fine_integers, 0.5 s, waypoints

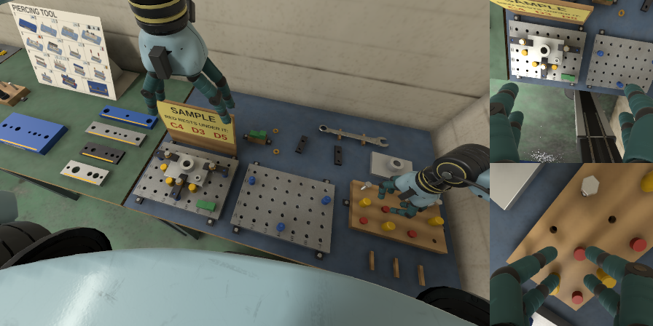R 365 -387 81, 3 -5 -100, -82 -57 0, 29, tips 19 -23 131, 19 23 131, -19 22 131, -19 -23 131. L 362 142 376, 0 0 -100, 0 -100 0, 112, tips 19 66 131, 19 -66 131, -19 -66 131, -19 66 131. Base. Camera 118 9 634, 48 7 -87, 15 -99 0
36471,-38678,8149,27572,-14412,830,2925,1859,-2276,13140,1857,2269,13101,-1857,2224,13098,-1857,-2262,13093,36180,14156,37604,31402,15,-27,11170,1856,6611,13104,1857,-6608,13104,-1857,-6608,13104,-1857,6612,13102,0,0,0

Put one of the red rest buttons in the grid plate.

36432,-41111,6149,27515,-14405,886,2907,1859,-2329,13048,1857,2245,13093,-1857,2176,13101,-1857,-2218,13098,36199,14182,37592,31404,13,-4,11170,1856,6611,13104,1857,-6608,13104,-1857,-6608,13104,-1857,6614,13101,-1,1,-1
